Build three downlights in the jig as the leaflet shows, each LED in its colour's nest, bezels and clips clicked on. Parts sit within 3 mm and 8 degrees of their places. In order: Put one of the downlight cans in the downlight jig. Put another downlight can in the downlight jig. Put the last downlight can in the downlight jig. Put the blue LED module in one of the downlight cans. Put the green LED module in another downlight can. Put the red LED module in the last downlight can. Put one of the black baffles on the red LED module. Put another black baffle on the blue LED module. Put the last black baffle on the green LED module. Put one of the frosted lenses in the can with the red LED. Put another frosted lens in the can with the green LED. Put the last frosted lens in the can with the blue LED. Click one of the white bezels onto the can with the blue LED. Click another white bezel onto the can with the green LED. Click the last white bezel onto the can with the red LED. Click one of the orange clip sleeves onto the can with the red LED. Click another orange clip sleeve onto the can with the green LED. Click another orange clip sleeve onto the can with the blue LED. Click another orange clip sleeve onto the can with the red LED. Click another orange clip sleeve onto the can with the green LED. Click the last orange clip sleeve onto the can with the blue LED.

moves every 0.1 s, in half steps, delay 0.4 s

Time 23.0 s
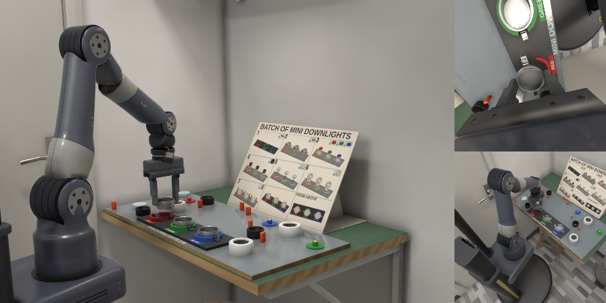C509 R455599623500600500420500440057e420487568

hold
hold
R502500501
hold
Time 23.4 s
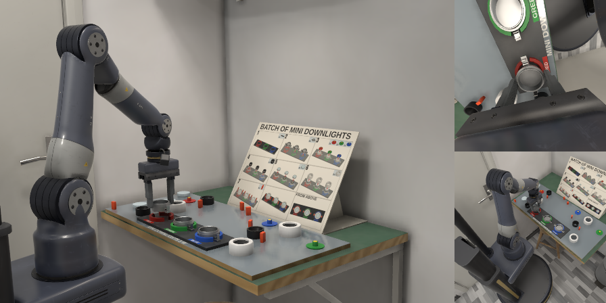C509 R454599622500600500420500440057e419486568

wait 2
R499510497
R499518497
R500520500
R500516500
R500512500
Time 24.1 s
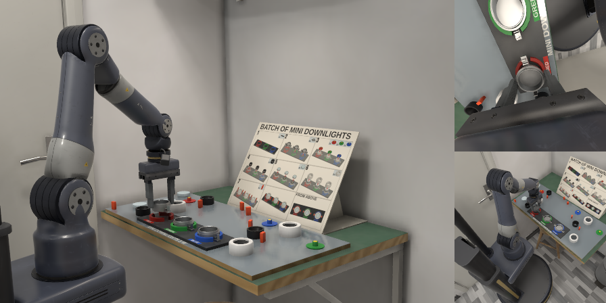C509 R454600623500600500420500440057e420487568

R499508497
R499508497
R501510498
R500506500
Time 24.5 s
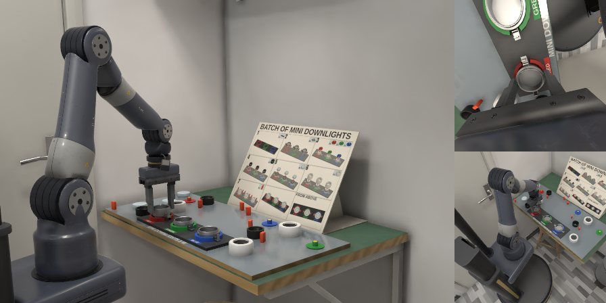C509 R454604623500600500420500440057e421488571

hold
hold
R501498498502498501500
hold
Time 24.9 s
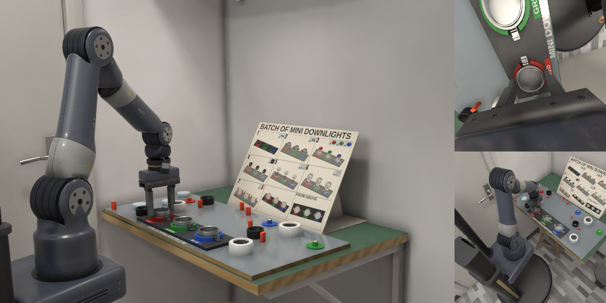C509 R454606622500600500420500440057e422488572

hold
R498500499500500500512
hold
hold
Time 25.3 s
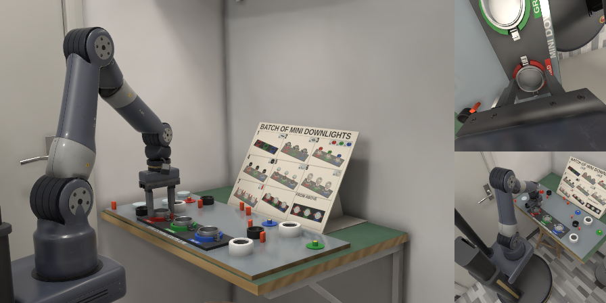C509 R454606622500600500420500439057e422488572

hold
R501496498
R503478499
R511460497500500500461
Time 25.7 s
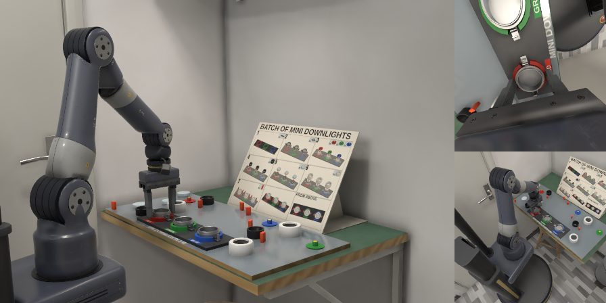C509 R454606622500600500420500439069e422488572

R542460491
R575472484
R598488479
R614496476
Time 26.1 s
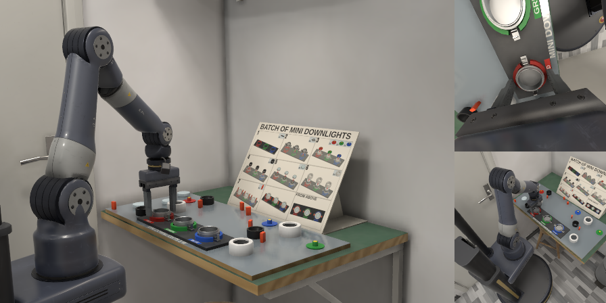C509 R454603623500600500420500439069e421487569

R622500474
R619500474
R620500473
R619500474
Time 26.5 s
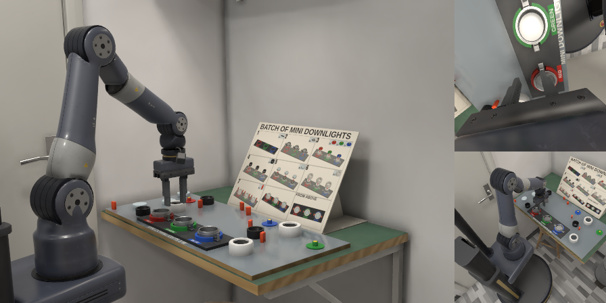C509 R471598619500600500420500439033e428489570

R618500476
R619500474
R616500475
R607502477
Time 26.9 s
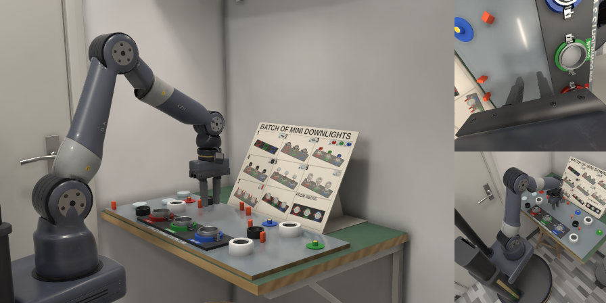C509 R497598614499600500420500439030e442494572

R580510483
R552518488
R523512495
hold
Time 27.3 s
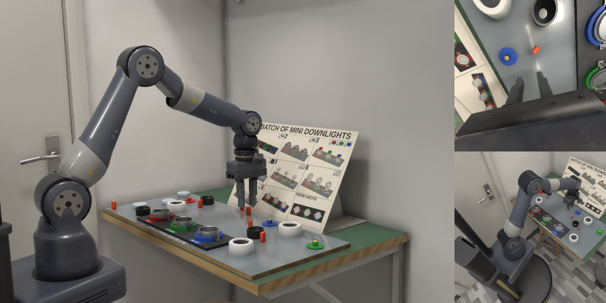C509 R522598609499600500420500439030e457503573

hold
hold
hold
hold
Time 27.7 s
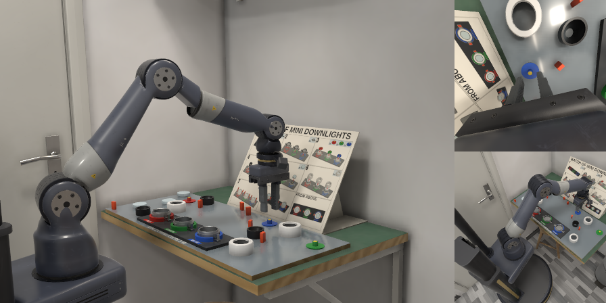C509 R532601607500600500420500439030e463507574

hold
R497498501
hold
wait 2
R497518496
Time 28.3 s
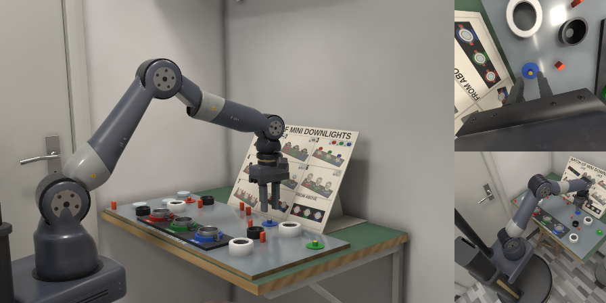C509 R532601607500600500420500439030e462507574

R497538496
R496544498
R498534499
R498518499
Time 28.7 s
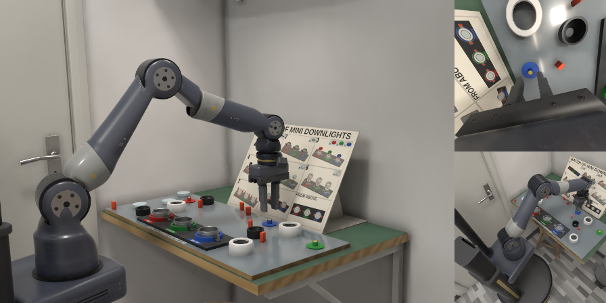C509 R532602607500600500420500439030e463508574

hold
hold
R500498500500500500470
hold
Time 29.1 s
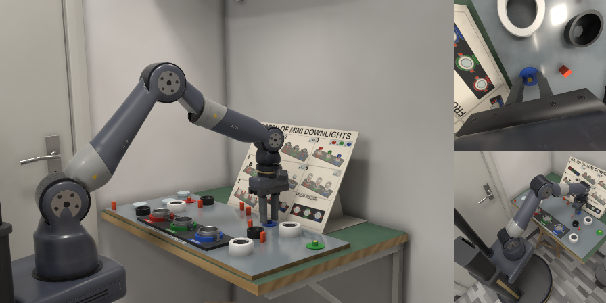C509 R532610607500600500420500439030e465510575

hold
hold
hold
hold
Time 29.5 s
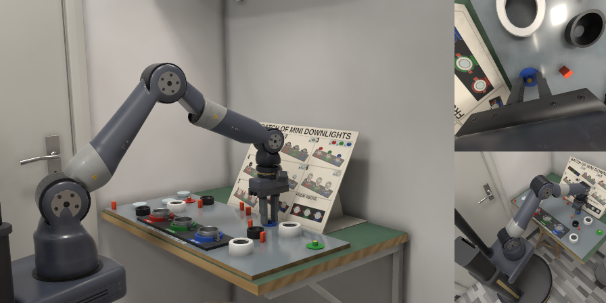C509 R532610607500600500420500439018e465510575

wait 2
R494476494
R485454490
R462442470
R436446451
R419460439
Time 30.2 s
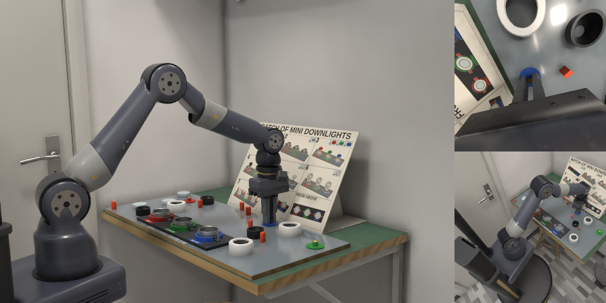C509 R532610607500600500420500439012e464509575

R411476433
R407488428
R404494429
R408498431
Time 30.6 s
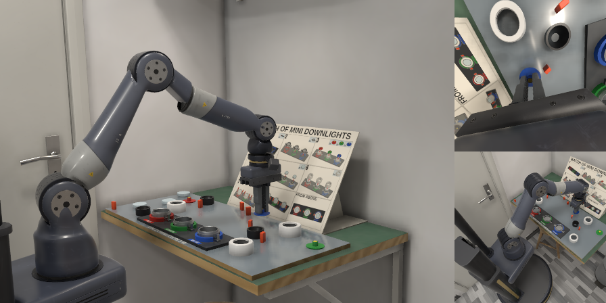C509 R522598599500600500421501439012e452498567

R415500435
R434506450
R460512469
R481508485
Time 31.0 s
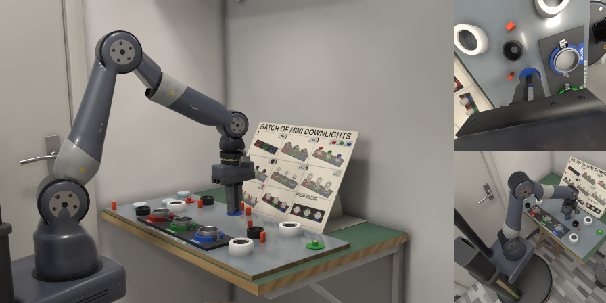C509 R502596584500600500420500439012e435489558

hold
R500500500
hold
hold
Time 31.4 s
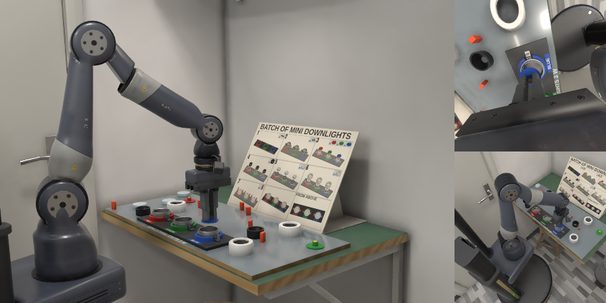C509 R490598575500600500420500439012e428486554

hold
hold
R503500499
hold
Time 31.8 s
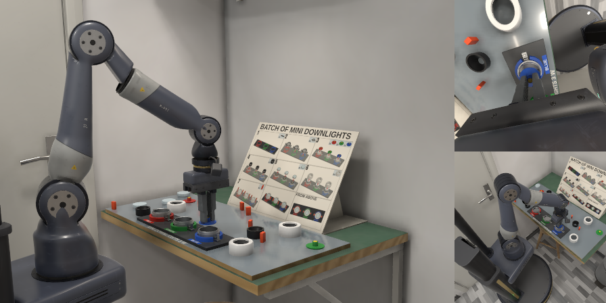C509 R490598575500600500420500439012e428486554

R500500500
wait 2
R498510499
R498518499
R500522500
R500520500
